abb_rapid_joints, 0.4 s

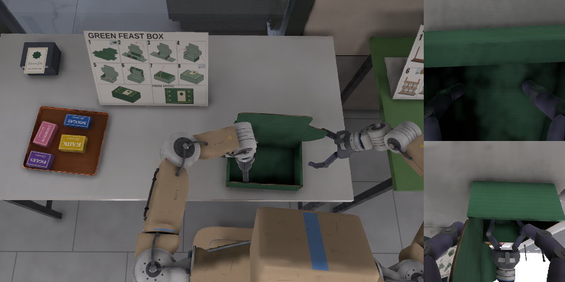R joints 81 45 -93 84 -48 27 -44, 442 -170 111, 1 70 -71, -100 1 0, 77, tips 0 -48 146, 0 46 147. L joints 87 0 -112 74 -60 5 -16, 400 44 18, -1 -14 -99, 100 -1 0, 76, tips 0 46 146, 0 -47 146. Torso joints 493. Base. Camera 29 160 1297, 34 1 -94, 5 -100 1
T_ROB_R: MoveAbsJ [80.6,44.6,-93.3,83.8,-48.1,27.3,-44.5], vmax, fine, tool0;
T_ROB_R: g_MoveTo 77.1;
T_ROB_R: Set_thumb [0.0,-47.9,146.1];
T_ROB_R: Set_index [0.0,45.8,146.5];
T_ROB_L: MoveAbsJ [87.3,0.4,-111.8,73.7,-59.9,4.5,-15.8], vmax, fine, tool0;
T_ROB_L: g_MoveTo 75.9;
T_ROB_L: Set_thumb [0.0,45.8,146.0];
T_ROB_L: Set_index [0.0,-46.6,146.1];
Set_torso [493.1];
Set_base [0.0,0.0,0.0];

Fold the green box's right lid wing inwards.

T_ROB_R: MoveAbsJ [80.5,48.2,-93.5,96.4,-45.0,21.0,-37.6], vmax, fine, tool0;
T_ROB_R: g_MoveTo 65.7;
T_ROB_R: Set_thumb [0.0,-46.3,145.7];
T_ROB_R: Set_index [0.0,46.3,146.4];
T_ROB_L: MoveAbsJ [86.3,0.3,-112.4,73.1,-59.2,4.2,-16.3], vmax, fine, tool0;
T_ROB_L: g_MoveTo 76.0;
T_ROB_L: Set_thumb [0.0,48.1,146.7];
T_ROB_L: Set_index [0.0,-44.5,147.7];
Set_torso [491.0];
